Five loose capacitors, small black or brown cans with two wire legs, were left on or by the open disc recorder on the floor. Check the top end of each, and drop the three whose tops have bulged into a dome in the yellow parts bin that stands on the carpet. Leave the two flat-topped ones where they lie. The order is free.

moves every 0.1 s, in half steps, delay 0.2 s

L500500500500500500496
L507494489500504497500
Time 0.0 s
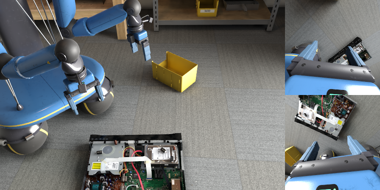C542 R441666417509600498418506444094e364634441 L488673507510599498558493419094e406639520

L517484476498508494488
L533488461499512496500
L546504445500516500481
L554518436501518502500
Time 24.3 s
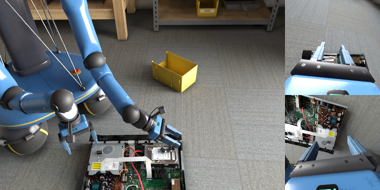C542 R431700397508600496408506461094e361668435 L524722417581557484485493401048e435668492

L463526525507496515500
L469532522508498509500
L480532516508500507500
L491520508
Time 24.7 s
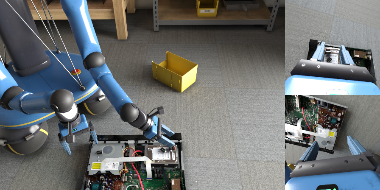C542 R431700397508600496408506461094e361668435 L517728422572570494494498400048e434669492

hold
L500500500502500499500
hold
L500498500500500500500
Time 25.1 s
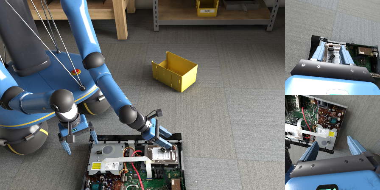C542 R431700397508600496408506461094e361668435 L515731423571570495493500400048e434669492

hold
L501504502
L506520501500498500500
L510534497500496500500
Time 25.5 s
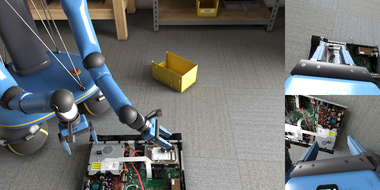C542 R431700397508600496408506461094e361668435 L516731424571570495493500400048e434669492

L513542497500494500500
L512544498500494500500
L510536500
L507524499
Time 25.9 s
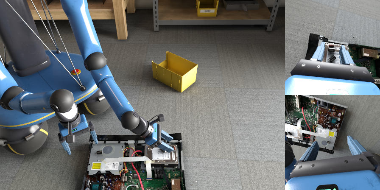C542 R431700397508600496408506461094e361668435 L518739423571570498497500400048e437667488

L503512500
hold
hold
L500498500500500500460
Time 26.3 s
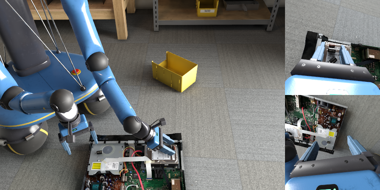C542 R431700397508600496408506461094e361668435 L519743423571570498497500400048e440664484

L500498500500500500460
L500500500500500500460
hold
L500500500500500500460
L500498500500500500469
L500496500
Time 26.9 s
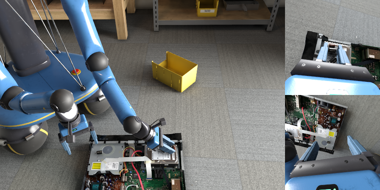C542 R431700397508600496408506461094e361668435 L519743423571570498497500400031e440664484

L500486500
L497474500
L492464499
L487456500
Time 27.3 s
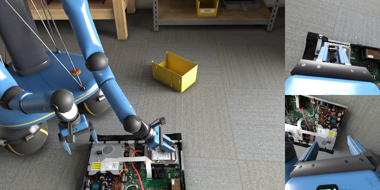C542 R431700397508600496408506461094e361668435 L519741423571571498497500400030e439665485

L483458501
L483464501
L490478500
L497492500
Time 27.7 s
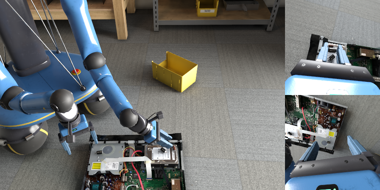C542 R431700397508600496408506461094e361668435 L516732423571571498497500400030e435667489

hold
hold
L507486518500496500500
L513474538498490501500
L519470559498486501500
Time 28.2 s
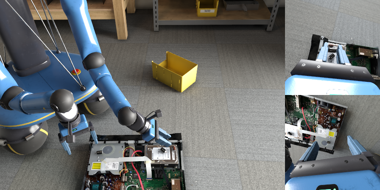C542 R431700397508600496408506461094e361668435 L515731423571570498498500400030e434668491

L526470574500484500500
L532470587500482503500
L537472596500482503500
L537474604500480503500
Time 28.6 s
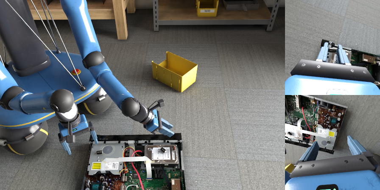C542 R431700397508600496408506461094e361668435 L519725435570571504507499400030e433670497

L536478605500478500500
L535480603500478500500
L533482604500480503500
L530484607500480503500
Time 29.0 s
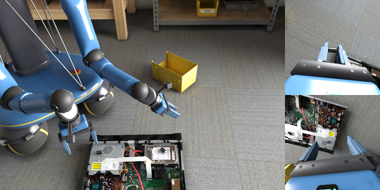C542 R431700397508600496408506461094e361668435 L527719457567573514521499402030e431672505

L528486608500480503500
L525488608501480502500
L523490608501478502500
L521492609498478501500
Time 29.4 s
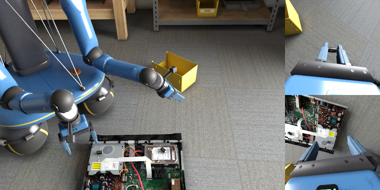C542 R431700397508600496408506461094e361668435 L533716481563574523536499407030e429673511

L520494610498480501500
L515498608500480503500
L514498610501480502500
L512502611501480502500
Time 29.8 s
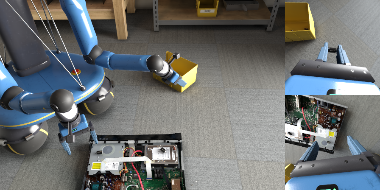C542 R431700397508600496408506461094e361668435 L538714505557576532550498413030e429673514

L507506610500480503500
L504510610500478503500
L504514610500480503500
L504522607500484500500
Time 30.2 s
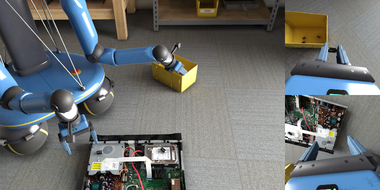C542 R431700397508600496408506461094e361668435 L540715532549577540564499423030e432673517

L502530604500490500500
L502540598
L503548590
L501554571
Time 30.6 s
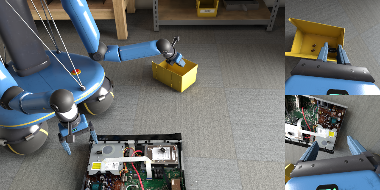C542 R431700397508600496408506461094e361668435 L541720553544578545571499430030e435672519

L500556551
L502550532
L503542516500500500516
L501524507
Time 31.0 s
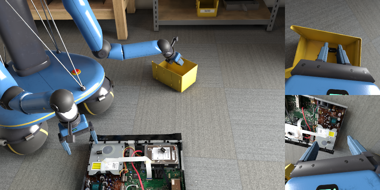C542 R431700397508600496408506461094e361668435 L541731569544578545572499430030e439671523

hold
hold
L502500499
hold
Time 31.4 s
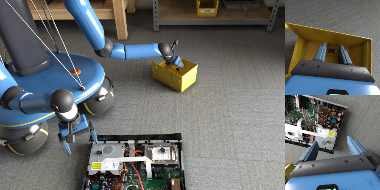C542 R431700397508600496408506461094e361668435 L541737572544578545572499430046e441670524

hold
hold
hold
hold
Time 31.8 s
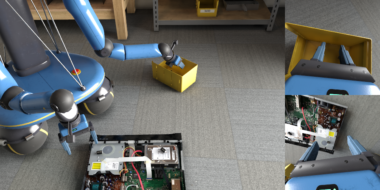C542 R431700397508600496408506461094e361668435 L541737572544578545572499430046e441670524

hold
hold
R500494500 L500496500
R500482500e498482501 L500482500e500482500
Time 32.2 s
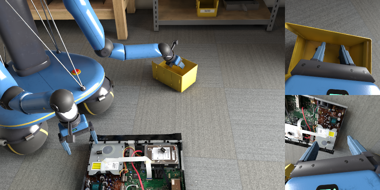C542 R431700397508600496408506461094e361668435 L541737572544578545572499430046e441670524

R500466500e498464501 L499464498e500464500
R500456500e498456501 L500454500e500456500
R500458500e498458501 L500460500e500458500
R500468500e498466501 L500468500e503464500
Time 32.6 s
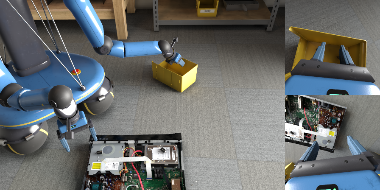C542 R431694397508600496408506461094e361664435 L541732572544578545572499430046e441667524

R500484500e498482501 L500484500e500480500
hold
hold
hold
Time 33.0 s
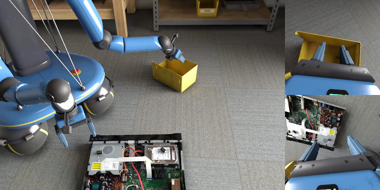C542 R431689397508600496408506461094e361657435 L541726572544578545572499430046e441659524

hold
L495488481500506500500
L490476459500514500497
L487474439502520499500
L486480422500524497500
